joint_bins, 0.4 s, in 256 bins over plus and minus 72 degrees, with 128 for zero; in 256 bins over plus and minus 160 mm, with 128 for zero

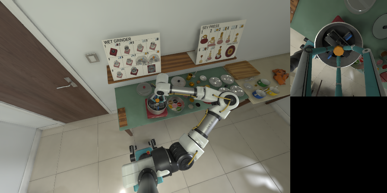R joints 134 57 -115 126 111 -85 148, 486 -236 217, 0 0 -100, 12 -99 0, 36, tips 0 -25 199, 22 13 200, -20 12 199. Torso joints 286. Base. Camera 119 -25 1014, 48 -12 -87, -25 -97 0

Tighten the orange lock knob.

122 130 135 128 126 125 41 59 128 127 127 131 130 128 126 129 128 128 128 128 128
